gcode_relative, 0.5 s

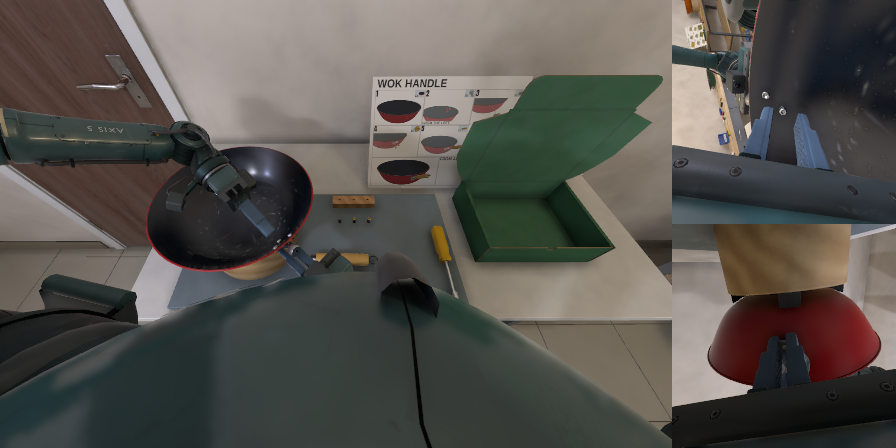R 303 153 948, 52 85 -7, -85 51 -13, 7. L 325 199 977, -40 -75 -53, 39 38 -84, 25. Base. Head 12 55. Camera 100 15 1365, 56 12 -82, 21 -98 0

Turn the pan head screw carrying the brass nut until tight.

T1 G91 G1 X0.0 Y0.0 Z0.0 A0.0 B0.0 C0.0 S0.0
T2 G91 G1 X-1.9 Y-4.4 Z-1.6 A0.5 B0.1 C0.0 S22.9
